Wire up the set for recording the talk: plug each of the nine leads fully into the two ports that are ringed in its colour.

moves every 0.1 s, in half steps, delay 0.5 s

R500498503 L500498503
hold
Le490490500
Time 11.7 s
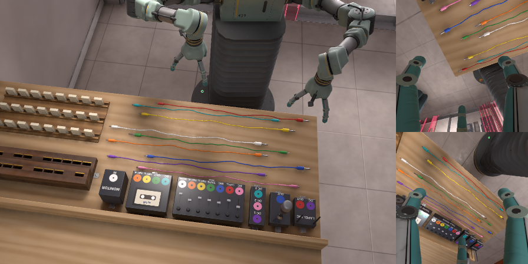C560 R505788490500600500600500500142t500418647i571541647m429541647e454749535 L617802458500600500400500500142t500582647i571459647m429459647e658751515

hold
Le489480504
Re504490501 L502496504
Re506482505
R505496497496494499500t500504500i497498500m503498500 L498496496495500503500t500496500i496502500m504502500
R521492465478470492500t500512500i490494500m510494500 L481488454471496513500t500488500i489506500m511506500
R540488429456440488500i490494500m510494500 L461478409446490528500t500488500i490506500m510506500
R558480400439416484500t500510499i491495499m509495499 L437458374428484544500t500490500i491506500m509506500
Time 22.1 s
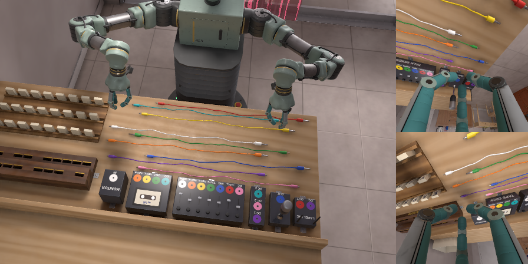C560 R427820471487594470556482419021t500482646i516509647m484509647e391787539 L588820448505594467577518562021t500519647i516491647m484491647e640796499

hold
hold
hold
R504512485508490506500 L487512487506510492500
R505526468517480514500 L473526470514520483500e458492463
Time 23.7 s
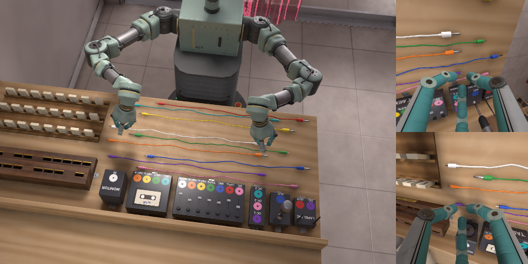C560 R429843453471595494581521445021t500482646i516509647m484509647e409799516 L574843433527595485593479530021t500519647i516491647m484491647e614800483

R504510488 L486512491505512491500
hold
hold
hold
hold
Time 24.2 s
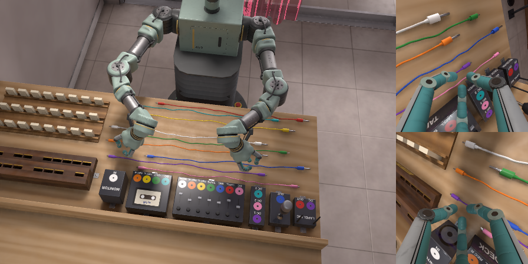C560 R431856438451587507585549482021t500482646i516509647m484509647e431807499 L562856419549587493586450493021t500519647i516491647m484491647e582806475

hold
R485514506501500514500 L516514503499498486500
R468530508502500530500 L530530501496498471500
R453548511503500541500 L544548500494498459500e468538498
R447556508504500542500 L548556498494498457500e468542502
R455556507502500532500 L544558500495498468500
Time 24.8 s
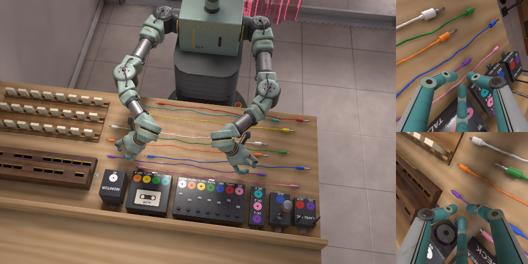C560 R432857436447585508584553488021t500482646i516509647m484509647e435809497 L561857418552585492584447488021t500519647i516491647m484491647e578808475

R467554509502500520500 L536552501
R481544508 L524542502499500492500
R489532507 L516532503
hold
L503508505
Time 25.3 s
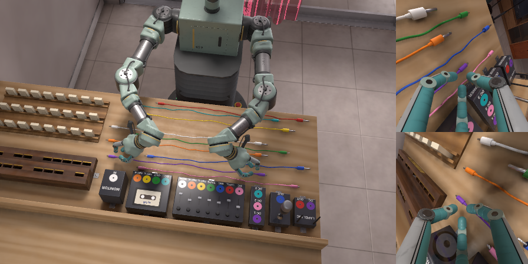C560 R425863437434574509574567489021t500482646i516509647m484509647e436815497 L566863417566574491574433490021t500519647i516491647m484491647e575812475

R499504504
hold
Ri501502501m499502501
Ri501503501m499503501 Li501497501m500497501
Lt500497500i482509491m518508492
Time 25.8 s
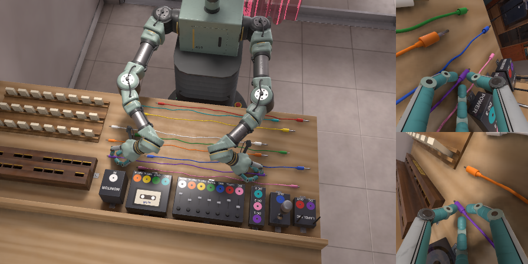C560 R420871438428568510567573490020t500482646i516508646m485508646e437822497 L571872416573568490568427491020t500519647i516492646m484492646e574818475

Ri501504501m498503501 Li481509490m519509490
Rm498504501
Ri501505501 Li490503494m511503494
Rm497505502 Li491501495m510501495
R501502506i501506502 Li491500496
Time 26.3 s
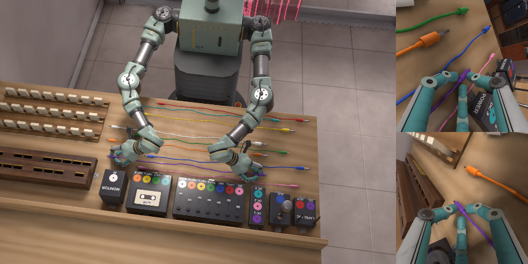C560 R420872438428568510568573490019t500482646i516507646m485507646e437822497 L571872416573568490567427491019t500519647i515493646m484493646e574818475

Rm497505502 Lm510500496
Rm497505502
Ri502506502m497505502
hold
Ri502507502m496506502
hold
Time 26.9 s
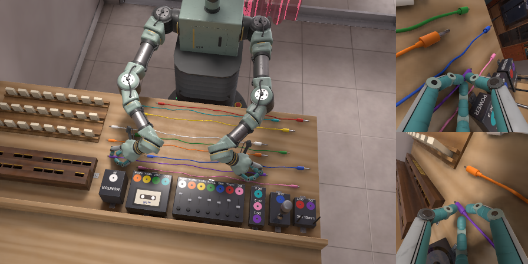C560 R420872438427568510567573490019t500482646i516508646m485508646e437822497 L571872416572568490568427491005t500516647i507499642m492499643e574819475

hold
hold
Rm496506503
Ri503507502 L497498503
hold
hold
Ri503508502m495506502
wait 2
Rt500503500i483490492m517490492
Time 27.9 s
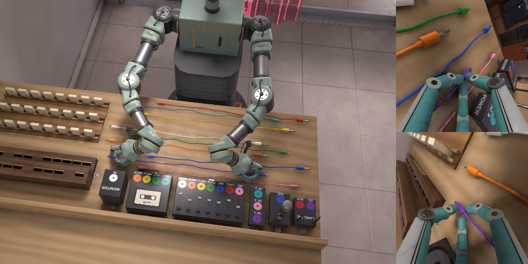C560 R420871438427568510567573490020t500482646i516509646m485509646e437822497 L571872416572568490568427491005t500516647i507499642m492498643e574819475

Ri482490491m519489490
Ri485491492m516490491
Ri489496495m510496494
Ri490500495m509500495
Ri490500496m509500496
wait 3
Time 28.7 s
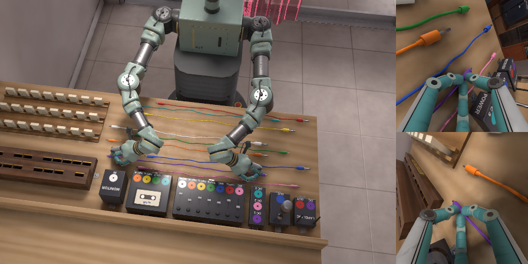C560 R420873438428568510568573490006t500484646i508502643m492502643e437822497 L571873416572568491568427491005t500516647i507499642m492498643e574819475

R510468503494504495500 L493470505495496506500
R519438502488512490500 L482442506491490514500
R523412498475522480500 L462414508483480525500
R523404493466532472500 L443406510477472535500
R520414488457540465500 L427412510472464544500
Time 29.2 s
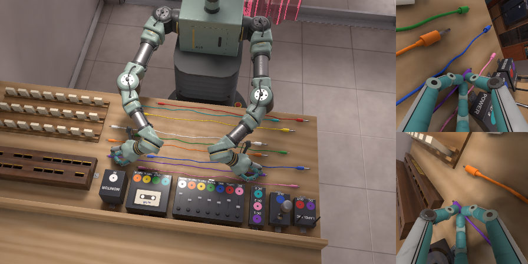C560 R420872438428568510568573490005t500484646i508502644m492502643e437822497 L571872416572568491568427491005t500516647i507499642m492498643e574819475

R517424485453546462500 L414422510470460550500
R514434483450548460500 L410432509467458553500
R511438483450548460500 L407438510466458555500
R511438483449546458500 L407438510466458555500
R511438483449546458500 L406438511466458555500
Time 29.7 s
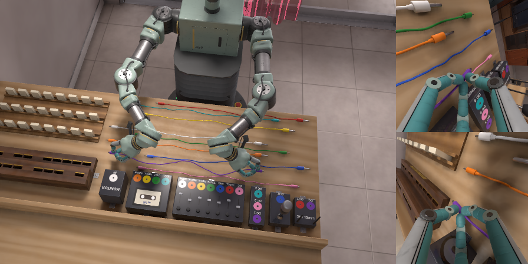C560 R423861436436577509572563473005t500484646i508502644m492502643e435814497 L565861417564576491577436504005t500516647i507499643m492498643e575810475

R511438483449546458500 L406440511466458555500
R511440483450548460500 L407440510466456555500
R512440482450548460500 L409442511466456555500
R514442483450548460500 L409440511466456555500
R514442483450546457500 L407442512466458555500
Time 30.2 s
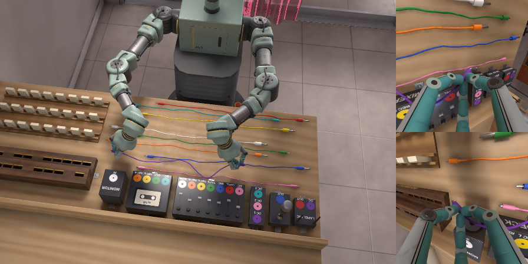C560 R426849432460591497570528434005t500484646i508502644m492502643e429805501 L546849418536592487588471538005t500516647i507499642m492498643e575798476

R513442484449546458500 L409440511466458555500
R513442484449546458500 L406442511464458553500
R514442483450546460500 L406442511464458553500
R514446483452544461500 L412446511466460552500
R513450484455542463500 L417450510471464549500
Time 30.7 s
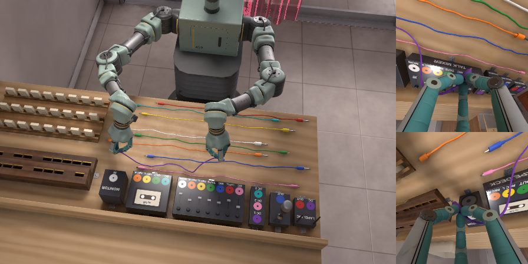C560 R429838427480594474546485412005t500484646i508502644m492502643e419800507 L527838420507596472575513565005t500516647i507499642m492498643e579792477

R512458489463536470500 L433460510474470541500
R509466492470528476500 L447468508482478532500
R508478496481516485500 L469478506486486520500
R507486498
hold
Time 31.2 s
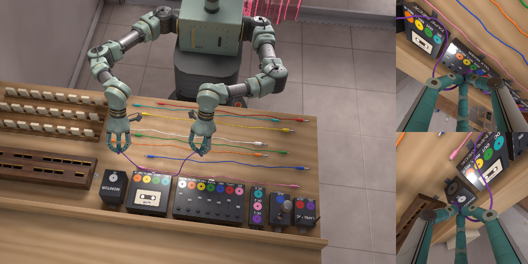C560 R432827423492584447509448415005t500484646i508502644m492502643e410801514 L508827421486585449543551574005t500516647i507499642m492498643e581787478

hold
hold
hold
hold
hold
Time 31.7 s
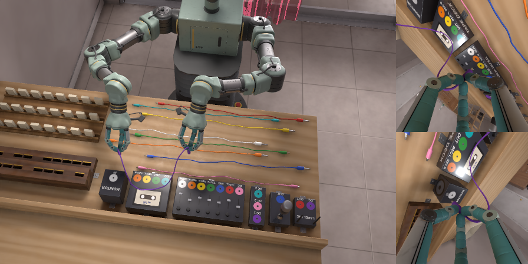C560 R433822421494576435489435425005t500484646i508502644m492502643e406803518 L499822422479576439524565572005t500516647i507499642m492498643e579786479

L504498501
hold
hold
hold
hold
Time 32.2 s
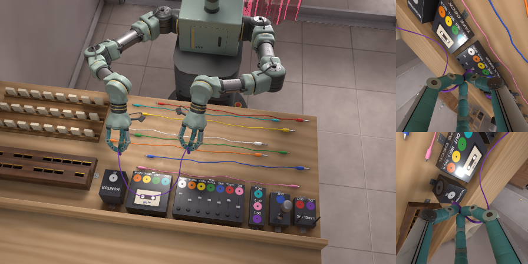C560 R433822421494576435489434425005t500484646i508502644m492502643e406803517 L499822422479576439524565572005t500516647i507499642m492498643e579786479

B500503501
B501511503
B503522505
B504533508
B504544511
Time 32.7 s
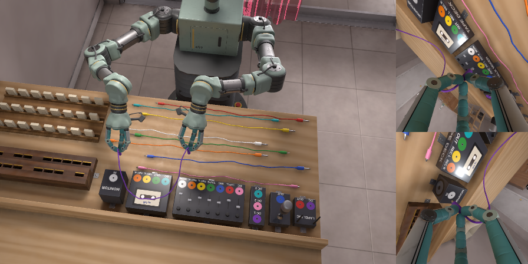C560 R433822421494576435490435425005t500484646i508502644m492502643e406803517 L499822422479576439524565572005t500516647i507499642m492498643e579786479

B505553514
B506560516
B506565518
B506570519
B507573519
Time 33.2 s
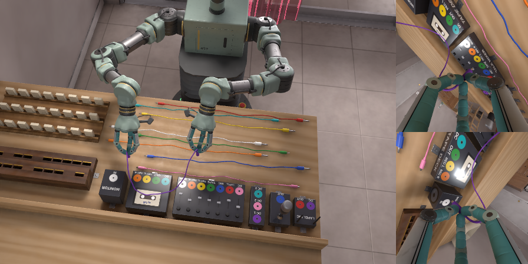C560 R441822418495575435490434425005t500484646i508502644m492502643e414803514 L508822420480576438523565572005t500516647i507499642m492498643e588786477

B507574519
B507573519
B506571519
B506566518
B505560516
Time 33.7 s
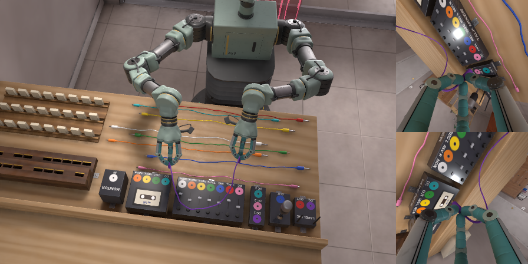C560 R486822405499576435495435425005t500484646i508502644m492502643e448803501 L552822411483576437518565574005t500516647i507499642m492498643e623786474

B505553514
B504545512
B504536510
B503525507
B502514503
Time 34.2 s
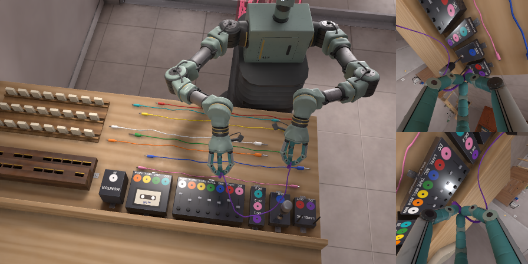C560 R533822395503576435500435424005t500484646i508502644m492502643e488803489 L598822405487576436513565575005t500516647i507499642m492498643e665786473

hold
hold
hold
hold
hold
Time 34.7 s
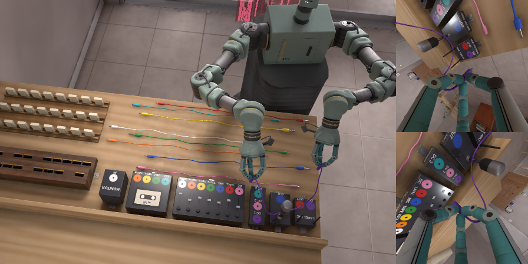C560 R557822391505576435503435424005t500484646i508502644m492502643e513803482 L622822404489576436511565575005t500516647i507499642m492498643e690786474

hold
hold
hold
hold
R520516491 L503520490
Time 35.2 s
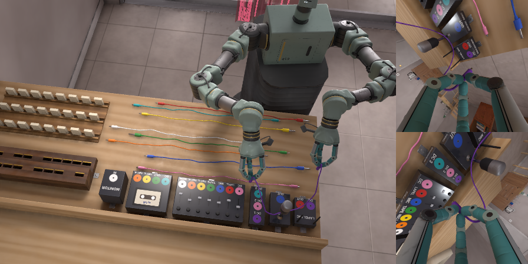C560 R557822391505576435503434424005t500484646i508502644m492502643e514803482 L622822404490576436511565575005t500516647i507499642m492498643e691786474

R539536477 L506544471
R558564454 L504572447
R560582433 L502586424
R544588414 L497588412
R523586405 L493582407
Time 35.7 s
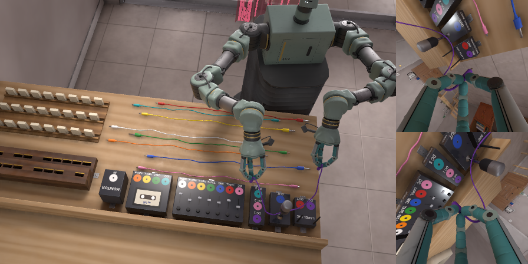C560 R557822391505576435503435424005t500484646i508502644m492502643e514803482 L623822404490576436511565575005t500516647i507499642m492498643e691786474

R505576414 L492572418
R498566429 L493562435
R496560451 L497556456
R498552470 L500550474
R499536486 L502536488
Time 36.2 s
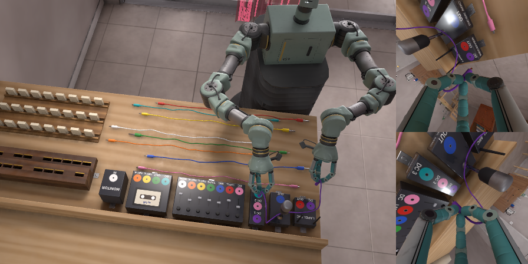C560 R566834381505576435503435424005t500484646i508502644m492502643e524809475 L623835393490576436511565576005t500516647i507499642m492498643e687796470

hold
hold
R502498504
hold
hold
